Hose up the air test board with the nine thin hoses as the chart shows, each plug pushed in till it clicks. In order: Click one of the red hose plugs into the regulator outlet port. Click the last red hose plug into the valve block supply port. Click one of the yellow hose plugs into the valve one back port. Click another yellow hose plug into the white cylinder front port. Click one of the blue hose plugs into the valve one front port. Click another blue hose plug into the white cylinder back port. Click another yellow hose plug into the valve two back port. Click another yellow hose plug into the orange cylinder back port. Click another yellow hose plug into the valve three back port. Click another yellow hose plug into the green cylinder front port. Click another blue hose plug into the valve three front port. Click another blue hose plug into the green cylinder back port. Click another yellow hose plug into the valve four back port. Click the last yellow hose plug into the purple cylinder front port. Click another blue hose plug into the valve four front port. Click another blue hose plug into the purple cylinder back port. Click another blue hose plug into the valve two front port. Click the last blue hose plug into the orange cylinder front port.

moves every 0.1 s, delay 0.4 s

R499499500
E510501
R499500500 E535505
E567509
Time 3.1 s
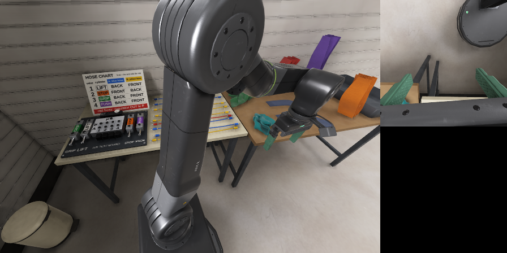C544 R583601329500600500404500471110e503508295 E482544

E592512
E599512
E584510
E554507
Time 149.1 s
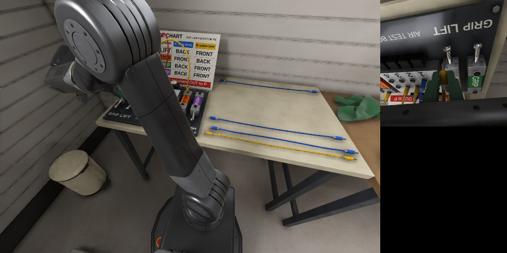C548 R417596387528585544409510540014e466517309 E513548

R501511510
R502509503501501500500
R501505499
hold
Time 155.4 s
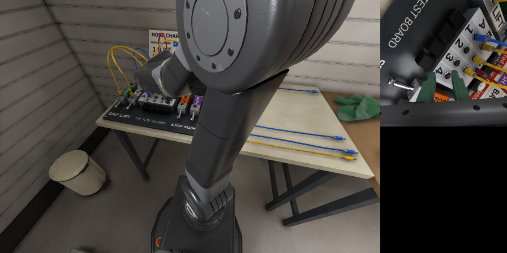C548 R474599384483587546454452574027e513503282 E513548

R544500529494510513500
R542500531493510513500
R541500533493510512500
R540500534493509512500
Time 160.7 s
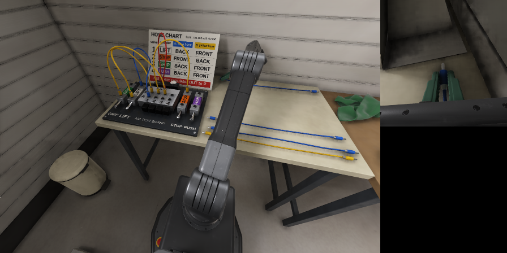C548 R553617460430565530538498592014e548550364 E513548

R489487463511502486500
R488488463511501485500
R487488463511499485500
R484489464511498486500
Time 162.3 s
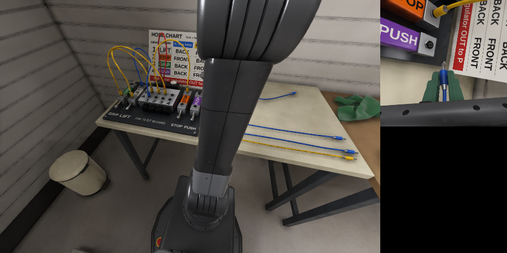C548 R525598405479572567489431571014e514504294 E513548

R469499485499488486500
R469498488499489486500
R469498490499489486500
R469497492499489486500
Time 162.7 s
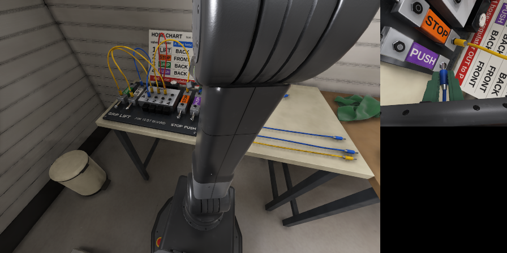C548 R512597396484575565462435566014e512503281 E513548

R469496493498489486500
R469495495498489486500
R469495496499489486500
R469497497499489485500
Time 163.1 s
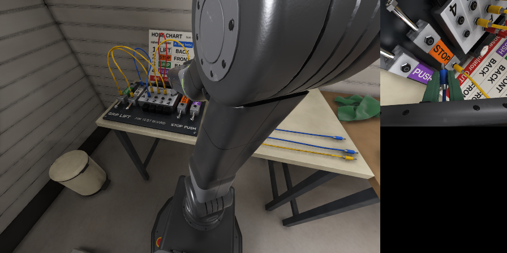C548 R497596390491579560436449557014e515503277 E513548

R469497499499489485500
R469497502500490485500
R470498504501490485500
R472500510501490485500
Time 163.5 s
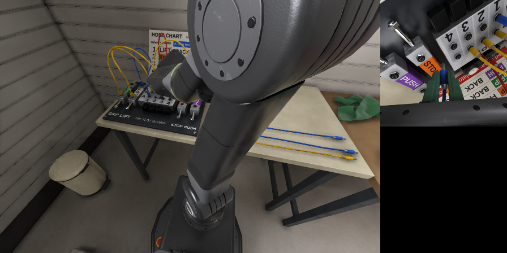C548 R484595389498581558419465547014e515503279 E513548

R476502514502491486500
R485507515502493489500
R494510513502495493500
R499510508501497497500
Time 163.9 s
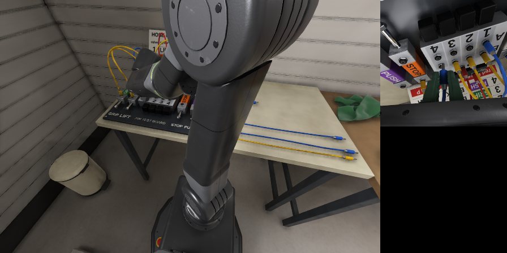C548 R469594391510580559406488532014e507503289 E513548

R501509502
hold
R501501500
hold
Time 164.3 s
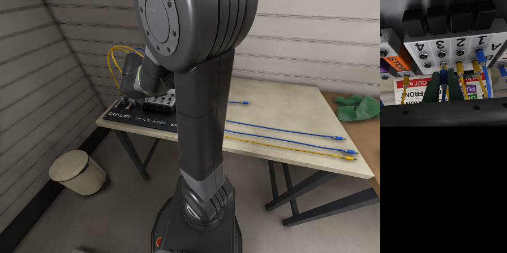C548 R465598396515578561403499524014e500504296 E513548

hold
hold
hold
hold
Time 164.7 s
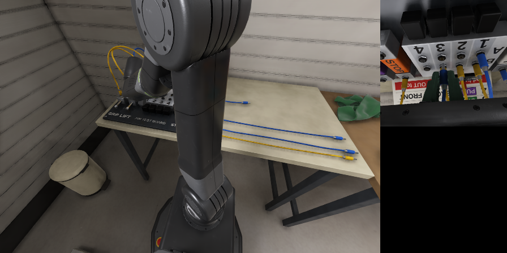C548 R465599396514577562403499524014e500505297 E513548

R501500500501500499500
hold
R501500499500500500500
hold
R501499500
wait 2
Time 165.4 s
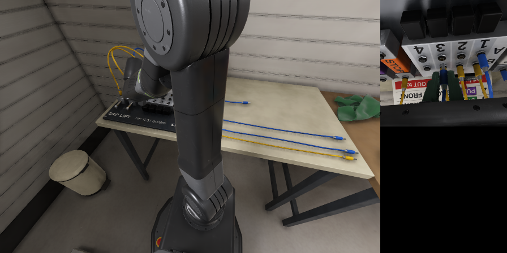C548 R465599397515577562403500524014e499505297 E513548

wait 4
R501500499
R501502499
R501504499
R502506499
R502506499
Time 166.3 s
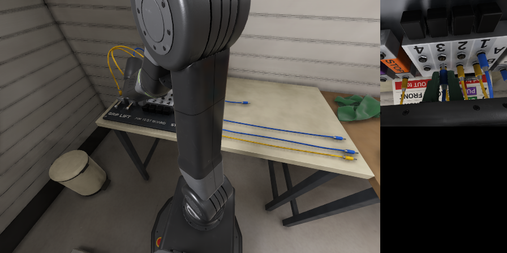C548 R465599396515577562403500524014e500505297 E513548

R501505500
R500505500
R501505500
R501506500
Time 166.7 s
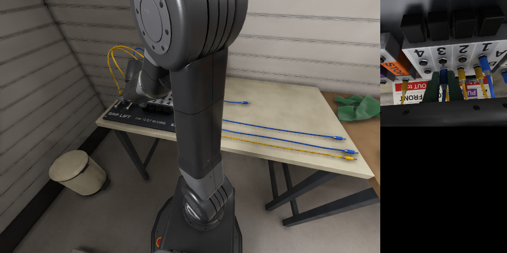C548 R466601396515577562403500524014e499505297 E513548

R501508500499500500500
R501509501
R501508501
R501510501498500500500
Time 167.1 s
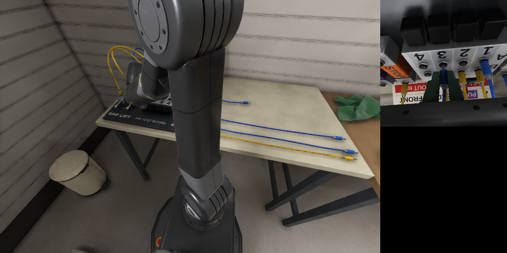C548 R465603396515577562403499524014e498505299 E513548

R501512501
R501513501
R500500501500500500500
R501500501499500500500
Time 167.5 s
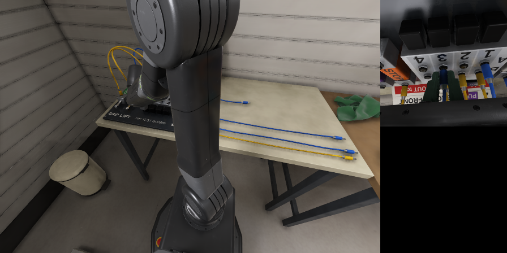C548 R465605397515577562403500524014e497505300 E513548

hold
hold
hold
hold
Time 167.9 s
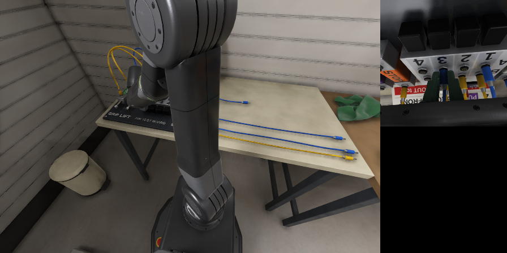C548 R465605396515577562403500524014e497505300 E513548

R501500500499500500513
hold
hold
hold
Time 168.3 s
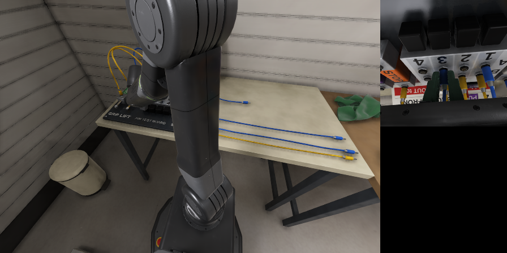C548 R465605396515577561403500524014e497505300 E513548

hold
R501499499
R500497495
R498494490
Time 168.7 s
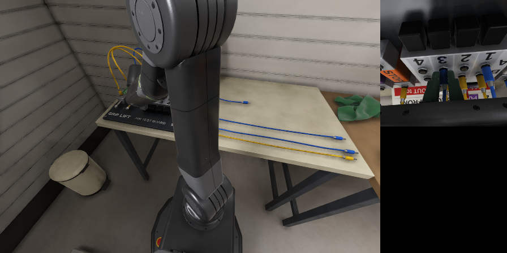C548 R465606396515578561403501524027e497505300 E513548

R496491482498498500500
R497490475496495499500
R501491473492491497500
R506493475489488496500
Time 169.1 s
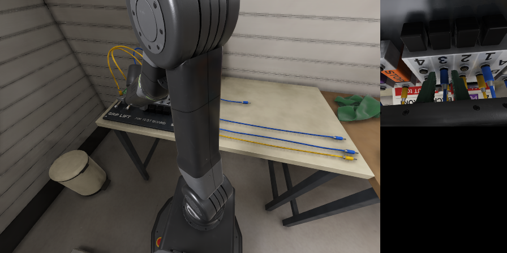C548 R465604394515578561403501524027e498505298 E513548

R513494479489487495500
R520495483489487494500
R525496487488487493500
R528496491489487492500
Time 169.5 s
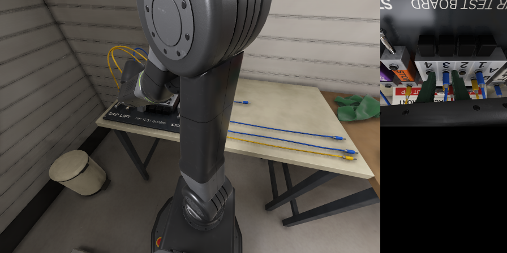C548 R465601385512583555401505514027e503504292 E513548

R529496495490487492500
R530497497490487491500
R532498498490487490500
R534498499490487489500
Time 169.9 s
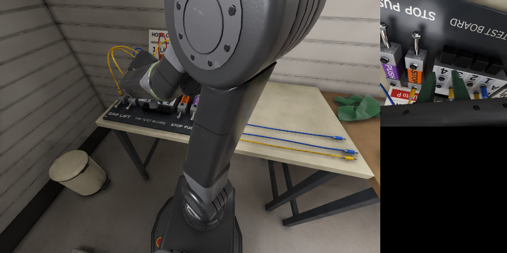C548 R474599377510590542401515491027e510503285 E513548

R535497501490488489500
R536498502490489489500
R539499503491489488500
R541499504490489488500
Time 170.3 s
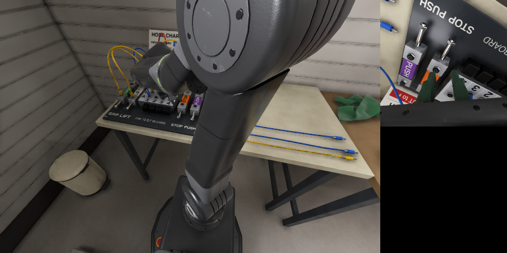C548 R487598376515594531408525469027e513503283 E513548

R543499505489490488500
R545499506489490488500
R546499507489491488500
R547500509488491488500
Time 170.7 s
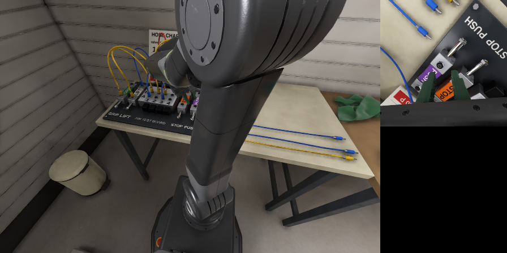C548 R506597377527594518422533446027e511503286 E513548

R548501511487491489500
R548502511487491490500
R546503512487490491500
R544503514486490491500
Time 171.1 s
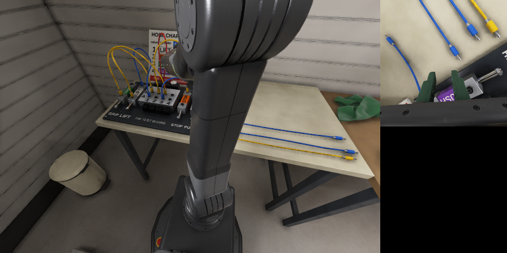C548 R524597379539592508435534432027e510503291 E513548

R542504516487489491500
R540505517488488491500
R536506519488488491500
R532508523488488491500
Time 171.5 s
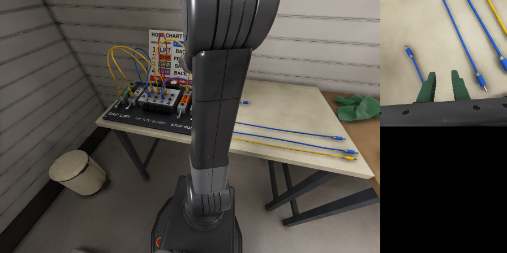C548 R547598385552585494452524415027e510506307 E513548

R524512527490487490500
R515516527491487490500
R507519522492489491500
R504520516494491493500
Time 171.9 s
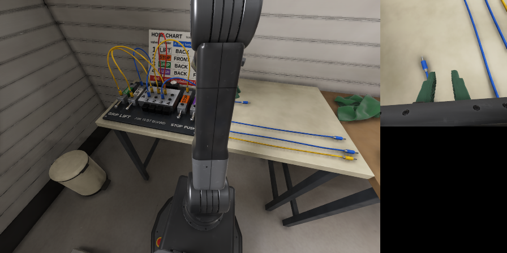C548 R561600392562578489468512406027e512509318 E513548

R504516508497494495500
R504510502499497498500
R503504500
hold
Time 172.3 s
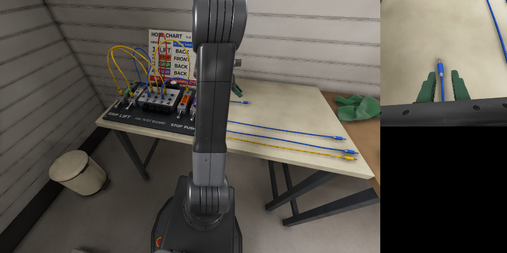C548 R567608402573567491486501401027e513515333 E513548

hold
hold
hold
hold
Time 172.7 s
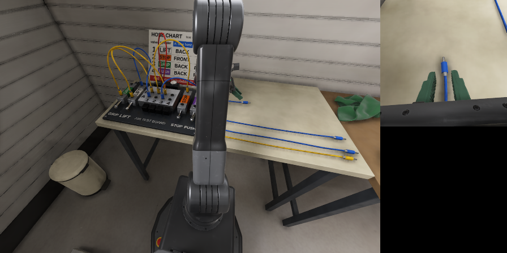C548 R569612404576565492490499401027e513518337 E513548

R499500499
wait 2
R500499499
hold
R501500498
R507503498500499499500
R514506497
R518509496500499499500
R519511496
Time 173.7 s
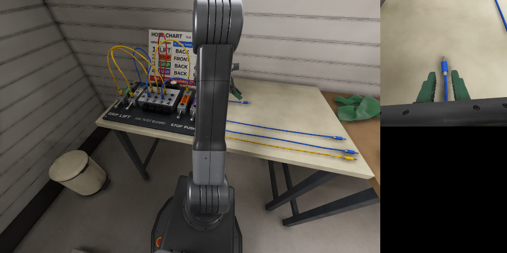C548 R568612404576565492490500400027e513518337 E513548

R513511497
R507510498
R503508499
R502506499
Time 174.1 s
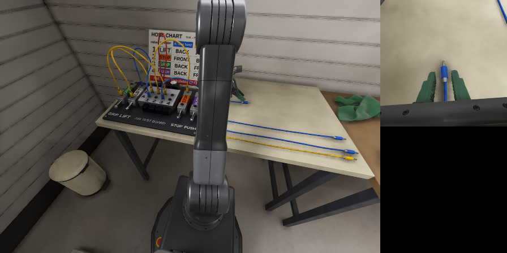C548 R574615403576564493491500400027e516519339 E513548

R501503499
hold
hold
R500499499500500499474
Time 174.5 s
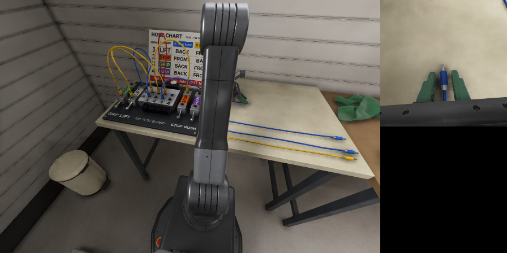C548 R578620402577564493492500400027e518521341 E513548

hold
hold
hold
hold
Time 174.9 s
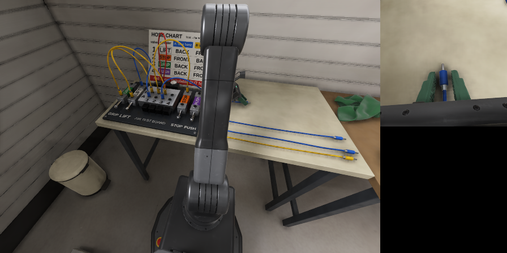C548 R578621402577564493492500400027e518521342 E513548

hold
hold
hold
R500494498501500501500
